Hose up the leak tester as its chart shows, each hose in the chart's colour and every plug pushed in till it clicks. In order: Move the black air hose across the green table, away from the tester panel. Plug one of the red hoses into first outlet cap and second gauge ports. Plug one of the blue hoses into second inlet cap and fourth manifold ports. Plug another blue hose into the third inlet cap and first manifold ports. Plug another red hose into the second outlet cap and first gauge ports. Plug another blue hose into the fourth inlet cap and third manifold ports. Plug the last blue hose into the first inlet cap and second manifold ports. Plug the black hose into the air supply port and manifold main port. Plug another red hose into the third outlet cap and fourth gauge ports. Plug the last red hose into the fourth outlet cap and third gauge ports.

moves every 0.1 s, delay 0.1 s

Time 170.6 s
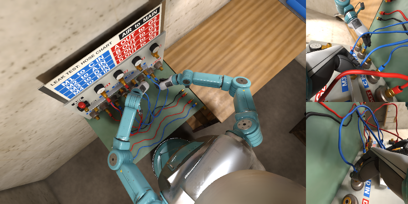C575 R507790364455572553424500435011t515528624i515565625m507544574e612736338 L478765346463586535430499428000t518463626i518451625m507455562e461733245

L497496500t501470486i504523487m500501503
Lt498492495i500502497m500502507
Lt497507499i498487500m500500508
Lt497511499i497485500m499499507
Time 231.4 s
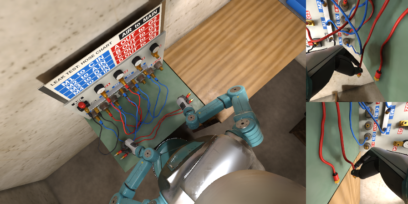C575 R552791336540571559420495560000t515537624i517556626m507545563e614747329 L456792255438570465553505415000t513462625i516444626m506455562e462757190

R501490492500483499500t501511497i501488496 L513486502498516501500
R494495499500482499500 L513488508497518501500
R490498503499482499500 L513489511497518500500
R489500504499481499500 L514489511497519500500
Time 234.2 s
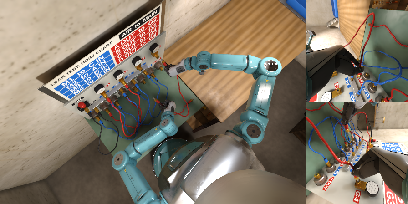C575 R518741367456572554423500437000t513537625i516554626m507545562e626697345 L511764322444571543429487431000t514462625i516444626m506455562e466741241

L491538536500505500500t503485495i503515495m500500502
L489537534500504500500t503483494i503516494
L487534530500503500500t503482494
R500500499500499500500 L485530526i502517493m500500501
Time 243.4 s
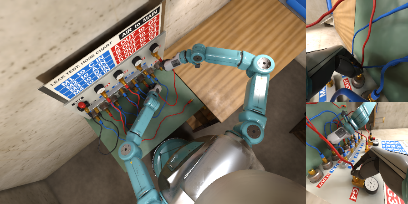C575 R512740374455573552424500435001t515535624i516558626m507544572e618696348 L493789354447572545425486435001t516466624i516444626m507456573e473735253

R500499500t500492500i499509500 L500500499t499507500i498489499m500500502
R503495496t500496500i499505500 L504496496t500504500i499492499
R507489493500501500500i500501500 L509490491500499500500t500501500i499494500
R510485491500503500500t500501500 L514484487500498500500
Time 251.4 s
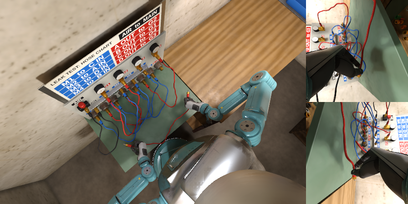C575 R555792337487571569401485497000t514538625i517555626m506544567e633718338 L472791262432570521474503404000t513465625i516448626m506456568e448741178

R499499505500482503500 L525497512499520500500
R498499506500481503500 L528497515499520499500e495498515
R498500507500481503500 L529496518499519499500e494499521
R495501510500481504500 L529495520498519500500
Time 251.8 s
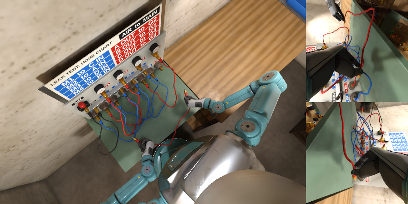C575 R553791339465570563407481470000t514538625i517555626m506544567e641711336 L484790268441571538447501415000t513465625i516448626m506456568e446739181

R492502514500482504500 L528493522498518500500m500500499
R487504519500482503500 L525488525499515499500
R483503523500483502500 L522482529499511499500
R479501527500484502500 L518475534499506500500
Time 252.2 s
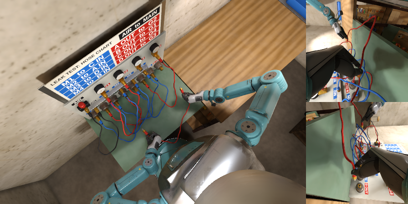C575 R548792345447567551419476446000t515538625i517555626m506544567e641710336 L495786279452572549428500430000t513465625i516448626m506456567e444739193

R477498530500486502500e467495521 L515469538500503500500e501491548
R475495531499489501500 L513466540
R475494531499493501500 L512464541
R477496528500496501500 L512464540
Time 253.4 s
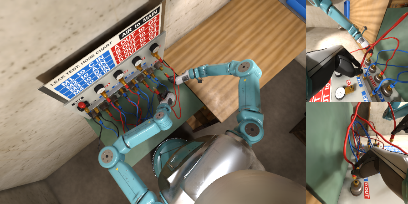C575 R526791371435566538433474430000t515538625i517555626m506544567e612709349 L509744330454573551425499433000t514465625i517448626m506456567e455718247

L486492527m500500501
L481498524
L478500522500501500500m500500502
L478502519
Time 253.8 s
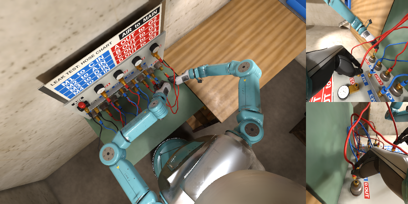C575 R526791371435566539433474431000t515538625i517555626m506544567e612709349 L503740341454573551425499434000t514465625i517447626m506456568e457714251

L481502516
L487502512
L493501508m500500499
L497500504
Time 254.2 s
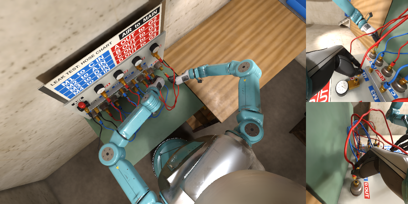C575 R526791371435566539433474431000t515538625i517555626m506544567e612709349 L496741347454573551425499434000t514465625i517447626m506456569e456713251

hold
hold
hold
R499499502 L498499501
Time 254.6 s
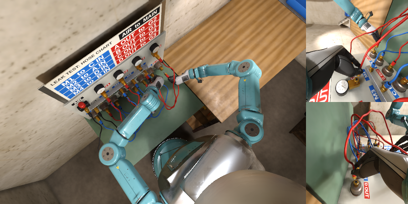C575 R526791371435566539433474431000t515538625i517555626m506544567e612709349 L495741348454573551425499434000t514465625i517447626m506456568e457712251

R498497504 L496498502
R497497504 L495497503
R497497504 L495497504
R497498504 L496497504
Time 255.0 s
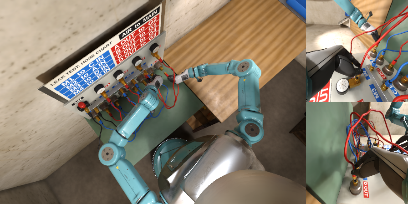C575 R525790372435566539433474431000t515538625i517555626m506544567e611708349 L494740349454573551425499434000t514465625i517447626m506456568e456712251

R498499504 L497499503
R497500503 L498500503
R497500503 L498500504
R497501502 L499500504
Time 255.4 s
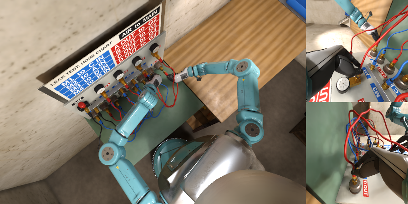C575 R524789374435566538433474431000t515538625i517555626m506544567e609708349 L492740351454573551425499434000t514465625i517447626m506456568e457711251

R498501502 L500500504
R498501501
hold
L499500501
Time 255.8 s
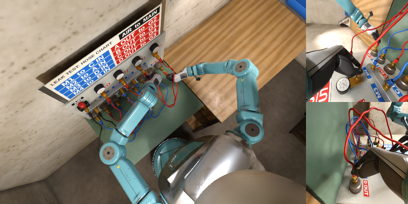C575 R523790374435566539433474431000t515538625i517555626m506544567e608709349 L492740351454573551425499434000t514465625i517447626m506456568e457711252

hold
Lm500500499
R499500502m500499501 L498500502
R498500504m500499502 L496501504m500500501
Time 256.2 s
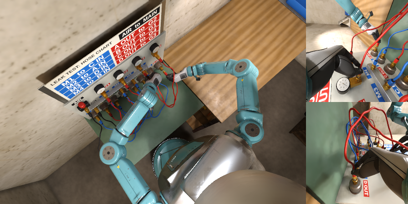C575 R523790374435566539433474431000t515538625i517555626m506544567e608709349 L492740352454573551425499434000t514465625i517447626m506456567e457711252

R496500505 L495501505
R494500507 L493501507t502489497i501512496
R494500508m500500501 L491501508t502488496
R494500509t501511497i501490497 L490502508t502487496i501513495
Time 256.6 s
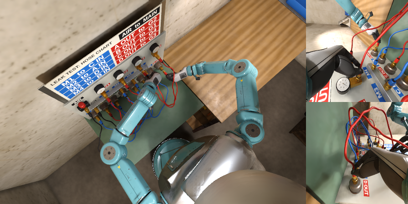C575 R523790375435566538433474430000t515538625i517555626m506543569e607709349 L491740353454573551425499434000t514465625i517448626m506456568e458711252

R495500506t501510497i501491497 L493502506t502486496i502514495
Lt503484495i503515494
Lt503483495i503516494m500500499
L493502505t502482494i502517493
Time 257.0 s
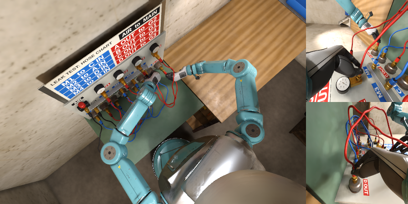C575 R522789376435566538433474430000t515538625i517555626m506543569e606709349 L491740353455573551425499434000t515465625i519448626m506456569e458711253

Rt501511497i501489497 Lt501482494i500518492
Rt501512496i501488496 Lt501480493i500519492m500500499
L492502505t503479493i504520491m500500499
Rt501511497i501491497 Li504522491
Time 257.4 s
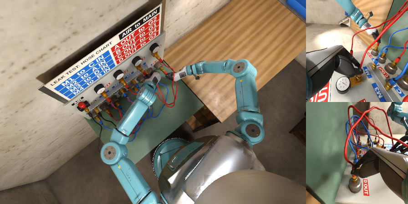C575 R522789376435566538433474430000t515537625i517554626m506543569e606709349 L491740353455573551425500434000t514465625i517448626m506456567e458711253

Lt503477492i503522490m500500499
R494500508 L490502507t503477491i504523489
R492500511m500500501 L487502509t503475491i504524489
R490499514t500511497i500489496 L483502512t503474490i504525488
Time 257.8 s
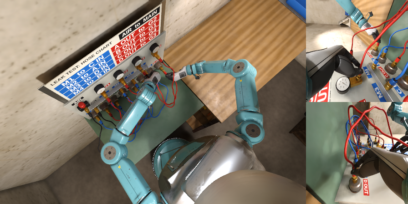C575 R522789376435566538433474430000t516538625i517556627m506543570e605709349 L491740354455573551424500434000t514465625i517448626m506456566e458711253

R489499516t499512496i501487495 L479503515i505526487
R488499517i501488496 L477503517t503473489i505528487
R487498519t497509497i501489496 L478504516t501472488i505529486
R488501517 L477504515501499501500t500470487i505529485m500500499
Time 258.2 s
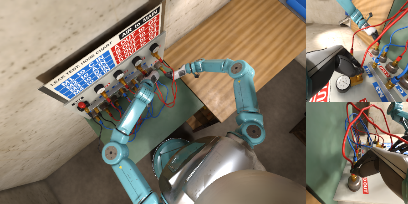C575 R521789378435566537434474430000t520539625i517557627m506543570e602710350 L490739355456574551424500435000t519466625i517449626m506456566e459710254

Lt500468487i505529485
L477505514t499467486i505530484
Lt499466485i505530483m500499499
Lt500465484i506531482
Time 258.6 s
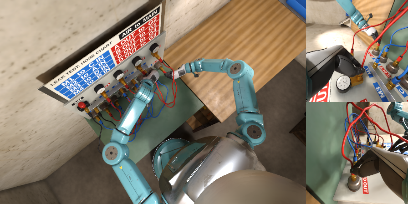C575 R521788378435566537434474430000t520539625i516558627m506544570e601710350 L490739356457574552424500436000t520466625i518450625m506456565e459710254

R492502511 L483505509e498497499
R496503504 L491505503t500463483i506533481m500500499e496498497
R498503500 L496504500i507534480
R499503499 L498504498t501462482i507535479m500500499
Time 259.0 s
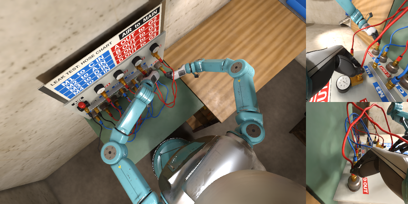C575 R521789378435566538433474430000t519539625i516557626m506544570e603709350 L490739355456573552424500435000t519466625i517449626m506455564e458709253

Rt497507498i502491498m500500501 L498504499t501468486i506529484m500500501
Rt497499499i500499499m500500502 Lt499485494i502510494m500501505
Rt497492499i499506499m500500503 L497503501t497502498i499492499m500501509
Rt497491499i499508499m500500503 Lt498507499i499487499m500501508
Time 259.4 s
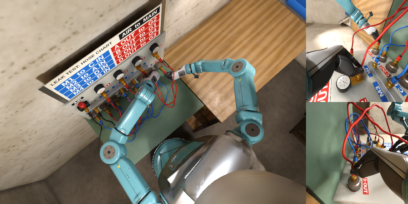C575 R521789378435565538433474430000t518537625i516557626m506543572e604709350 L489740355455572552425500434000t517465625i516447626m506456567e458710253

R500500501t497491499i499509499 L500500499t498508500i499487500m500502504
R503498499 L502496497t498507500i499488500m500500502
R507494495t500498500i500502500 L507490492t499503500i499496500m500500501
R511490492 L510485487t499500500i500501500
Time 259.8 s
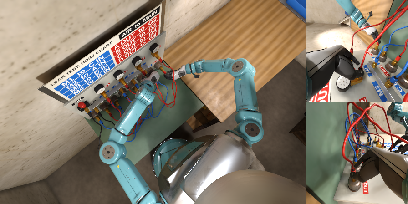C575 R521789378435566539433474431011t515528624i515565625m506544574e605709350 L490739354455573552425500434012t515472624i515433625m506457573e458710253

R515487490 L514481482
R520486488t500501500 L517479478t500499500
R525486488 L519481477
R527485491 L520484478
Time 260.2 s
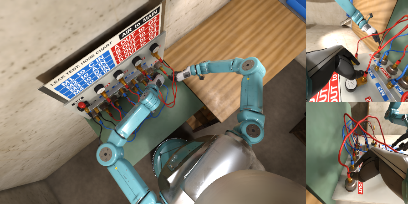C575 R529783373435565539433474431011t515528624i515565625m506543574e614704349 L496731346455573552425500434011t515472624i515435625m506457574e456707251

R525486496 L516487483
R522488500 L510492489
R516491502 L505496495
R510493503
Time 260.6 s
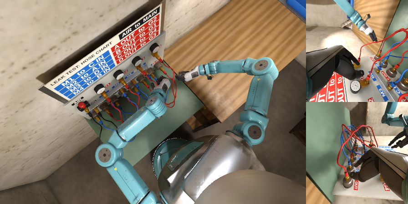C575 R540777372435565539433474431011t515529624i515565625m506543574e626698345 L502726339455573552425500434011t515472624i516435625m506457574e455704251

R505496502 L501500500
hold
hold
hold
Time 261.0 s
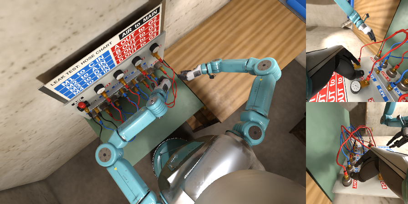C575 R541776372435566539433474431011t515529624i515565625m506543574e627697345 L503726339455573552425500434011t515472624i516435625m506457574e455704251

hold
hold
hold
hold
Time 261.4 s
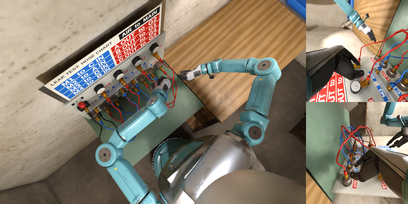C575 R541776372435566539433474431011t515529624i515565625m506544574e627697345 L503726339455573552425500434011t515472624i516435625m506457574e455704251

hold
hold
hold
hold
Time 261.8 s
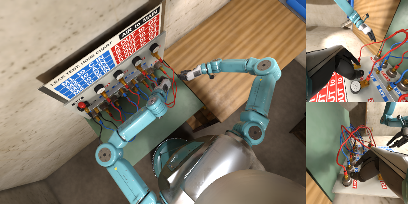C575 R541776372435566539433474431011t515529624i515565625m506543574e627697345 L503726339455573552425500434011t515472624i516435625m506457574e455704251

hold
hold
hold
hold
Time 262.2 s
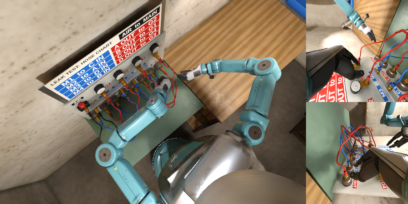C575 R541776372435566539433474431011t515529624i515565625m506543574e627697345 L503726339455573552425500434011t515472624i516435625m506457574e455704251

done
